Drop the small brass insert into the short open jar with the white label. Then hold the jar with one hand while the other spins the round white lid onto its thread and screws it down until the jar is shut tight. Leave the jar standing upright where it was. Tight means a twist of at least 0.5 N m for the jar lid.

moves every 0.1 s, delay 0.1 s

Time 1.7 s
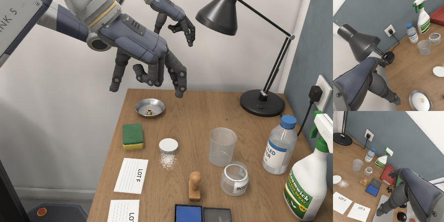C537 R490568362500600500600500494096t515488623i524605624m506606625r490540566l479539560e421559312 L503591466500600500400500506096t515512623i523394624m506394625r490460575l478462577e438599499

Rt500501500i500499500m500499500 Lr500500495l501500494
R499503507500498500500t500509501i500488501m500491500
R499510518500495500500t500512501i500485501m500488500
R500518530500492501500t500514501i500487500m500488500
R500525541499490501500t500511500i500489500m500488500
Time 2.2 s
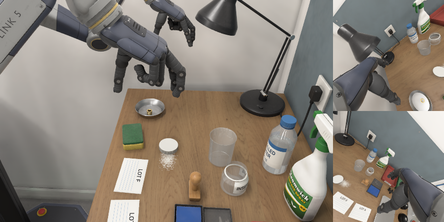C537 R490570366500600500600500498086t515495624i524595626m506599625r490540566l479539560e423561314 L503591466500600500400500506096t515512623i524395624m506394625r490460567l479461559e438599499

R500530547499488501500t500511500i500488500m500488500e516512517
R499532550500487501500t500513500i500487500m500488500e516513519
R498533550500488501500t500513500i500488500m500488500e517515522
R498534550500489501500t500511500i500495500m500489500e517517525
R498534549500490500500t500503500i500496500m500495500e515515524
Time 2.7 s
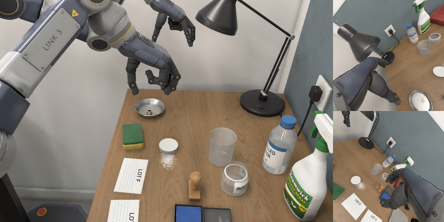C537 R490587391497600499598503520048t515514624i524576625m506580625r490540566l479539560e431568323 L503591466500600500400500506096t515512623i524395624m506394625r490460567l479461559e438599499

R497535548500490500500t500502500m500496500
R496536547500491500500t500502500i500498500
R495536547501491499500t501514498i499493499m500492498r500500498l500500498
R495536546501492499500t500505499i500498499m500497499r500500499l500500499e509516528
R494537545500493499500t500499500i500502500m500501500r500500501e508514529
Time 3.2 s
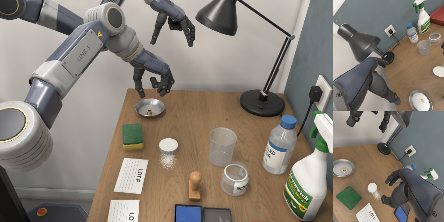C537 R489607418497600498593504538033t515523624i523571625m506571625r490540566l479539560e439577338 L503591466500600500400500506096t515512623i524395624m506394625r490460567l479461559e438599499

R494538545501493499500r500500501l500500501e506517530
R493539544501494499500e505516532
R493539543501495499500e503516532
R493539543502495498500e501516533
R492538541502496498500
